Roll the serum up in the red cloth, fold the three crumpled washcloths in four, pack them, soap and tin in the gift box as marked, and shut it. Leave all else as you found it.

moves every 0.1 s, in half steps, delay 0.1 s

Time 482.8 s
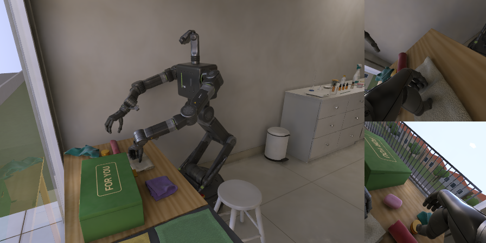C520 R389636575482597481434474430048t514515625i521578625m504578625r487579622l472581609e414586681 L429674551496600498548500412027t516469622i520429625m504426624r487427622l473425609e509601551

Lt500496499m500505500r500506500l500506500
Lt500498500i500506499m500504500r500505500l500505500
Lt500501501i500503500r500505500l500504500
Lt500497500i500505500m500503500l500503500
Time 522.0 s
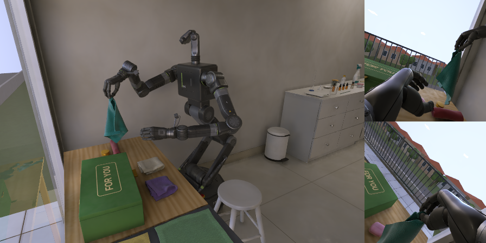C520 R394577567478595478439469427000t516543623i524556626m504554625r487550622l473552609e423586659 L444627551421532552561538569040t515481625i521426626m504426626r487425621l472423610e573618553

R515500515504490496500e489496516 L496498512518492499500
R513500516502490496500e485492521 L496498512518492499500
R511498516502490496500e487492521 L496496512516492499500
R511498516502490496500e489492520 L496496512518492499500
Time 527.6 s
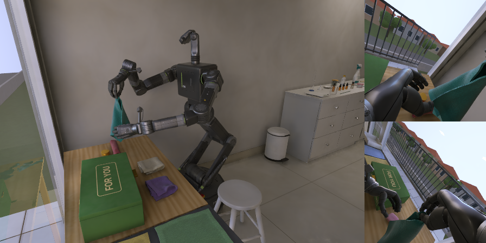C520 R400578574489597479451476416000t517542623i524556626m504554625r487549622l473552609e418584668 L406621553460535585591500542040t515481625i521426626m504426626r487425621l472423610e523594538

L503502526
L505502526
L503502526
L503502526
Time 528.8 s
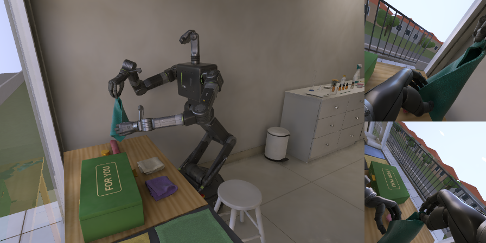C520 R400578574488597479451476416000t517542623i524556626m504554625r487549622l473552609e418584668 L407623566461536585591500542040t515481625i521426626m504426626r487425621l472423610e525595538

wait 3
Lt500499500i500501500m500501500r500502500l500502500
Lt500495499i500503499m500502499
Lt500497500i500503500m500503500r500502500
Lt500496500i500502500m500502500r500503500l500503500
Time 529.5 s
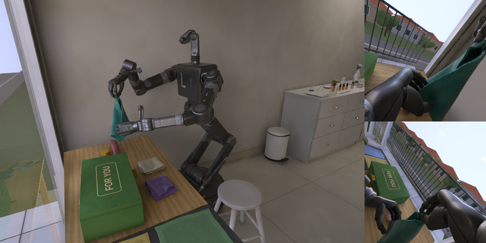C520 R400578574488597479451476416000t517542623i524556626m504554625r487549622l473552609e418584668 L407623566461536585591500542038t515480624i521427625m504427625r487427621l472425610e525595538

L500498504t501488497i500506499m500504499r500503500
Lt500499500i500501500m500501500
Lt500493498i500504499m500503499r500504500l500504500
Lt499503502i500500501m500502501r500502500l500503500
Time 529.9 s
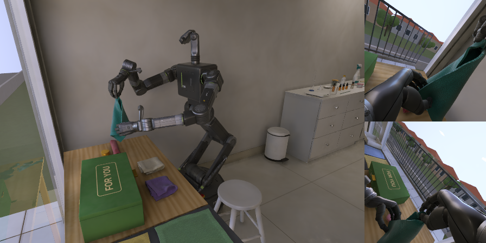C520 R400578574488597479451476416000t517542623i524556626m504554625r487549622l473552609e418584668 L407623566461536585591500542026t516472623i521431625m504430625r487430621l472428610e525595538

Lt500498500i500502500m500501500r500502500
Lt501490498i500506499m500503499
Lt500498500i500503500m500504500r500503500l501503500
Lt500498500i500501500m500501500r500505500l501505500
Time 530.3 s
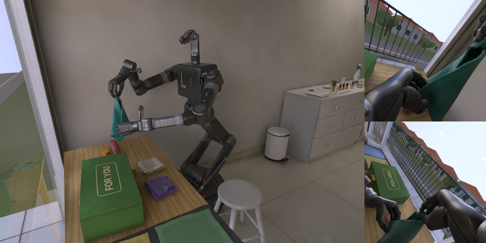C520 R400578574488597479451476416000t517542623i524556626m504554625r487549622l473552609e418584668 L407623566461536585591500542018t516467623i521435624m504433624r487432621l472430610e525595538

Lt500494499i500503500m500503500r500505500l500505500
Lt500502500i500499500m501500500r500502500l500502500
Lt500496499i500503499m500502499r500503500l500503500
Lt499504502i500500501m500501501r500501500l500501500
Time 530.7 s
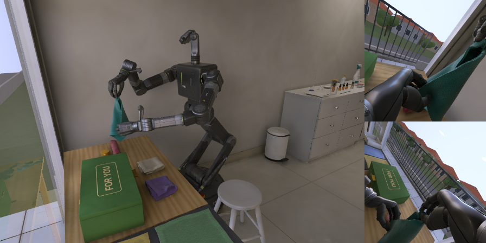C520 R400578574488597479451476416000t517542623i524556626m504554625r487549622l473552609e418584668 L407623566461536585591500542014t516465623i521437625m504435625r487437621l472435610e525595538

Lt500499500i500501500m500501500r500502500l500502500
Lt501490497i499505499m500503499r500502500l500502500
Lt500500501i500502500m500502500
Lt500501500i500500501m500500501r500502500l500502500
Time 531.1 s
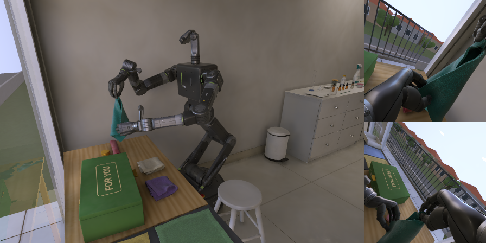C520 R400578574488597479451476416000t517542623i524556626m504554625r487549622l473552609e418584668 L407623566461536585591500542008t516462622i521440624m504437624r487440621l472438610e525595538

Lt500493498i500504499m500502500r500502500
Lt502479492i499511496m500507498r500503500l500503500
Lt503476490i499513495m500508497
Lt503480490i500512495
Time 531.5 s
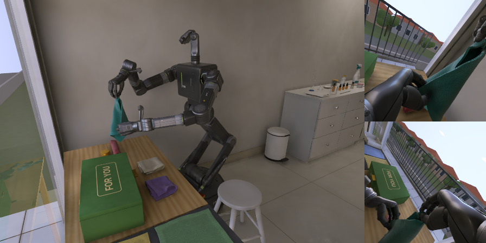C520 R400578574488597479451476416000t517542623i524556626m504554625r487549622l473552609e418584668 L407623566461536585591500542001t516457622i520442624m504442624r487442622l472440610e525595538

Lt502480490i500513495m500504498r500502500l500502500
Lt502479490
Li499514495m500503499
Lm501504499r500501500l500501500
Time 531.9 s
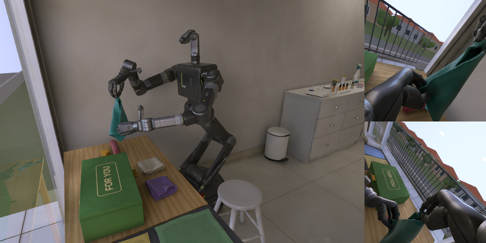C520 R400578574488597479451476416000t517542623i524556626m504554625r487549622l473552609e418584668 L407623566461536585591500542000t517456621i521441624m504444623r487444622l472442610e525595538

Lt502479490i499515495r500501500l500501500
Li499516494r500502500l500502500
Lt502478489m500504498
Li498516494m500505498
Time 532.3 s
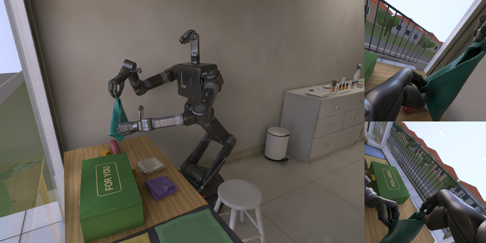C520 R400578574488597479451476416000t517542623i524556626m504554625r487549622l473552609e418584668 L407623566461536585591500542000t517456622i522442625m505445623r487446622l472444610e525595538

hold
hold
Lt502477489i499517494r500501500l500501500
hold
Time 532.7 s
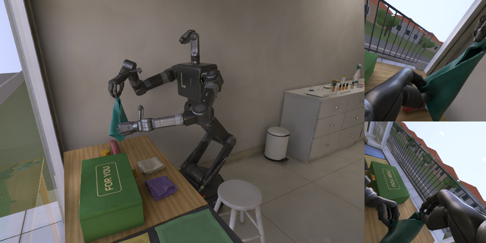C520 R400578574488597479451476416000t517542623i524556626m504554625r487549622l473552609e418584668 L407623566461536585591500542000t516456622i521442625m504446623r487447622l472445610e525595538

Lt502477488
Lt502476488i498517493m500506498r500501500l500501500
Li498518493
hold
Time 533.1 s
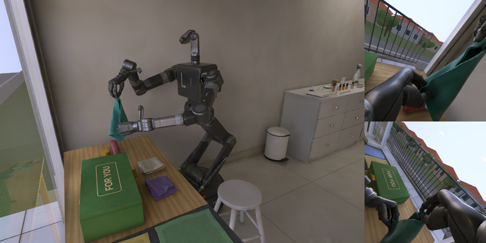C520 R400578574488597479451476416000t517542623i524556626m504554625r487549622l473552609e418584668 L407623566461536585591500542000t516456622i521442625m504446624r487448622l472446610e525595538

Lr500501500
Lt502475488l501501500
Lt502475487
hold
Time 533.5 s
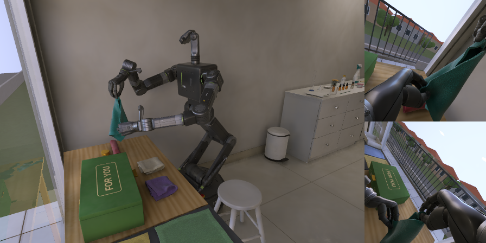C520 R400578574488597479451476416000t517542623i524556626m504554625r487549622l473552609e418584668 L407623566461536585591500542000t517456623i522442626m504446624r487449622l472447610e525595538

Lm501506497
hold
hold
hold
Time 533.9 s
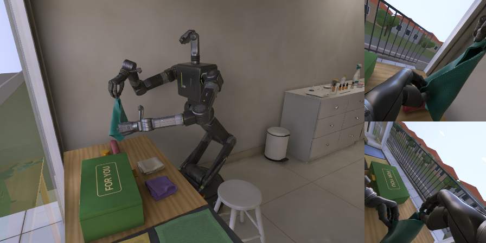C520 R400578574488597479451476416000t517542623i524556626m504554625r487549622l473552609e418584668 L407623566461536585591500542000t517456623i522442626m504446624r487449622l473447610e525595538

R504496512498506502500 L508492500492506504500
R509496522496514502500 L516486495482512509500
R511496528496516504500 L520484493476514509500
R509498528496516504500 L520482491476514509500
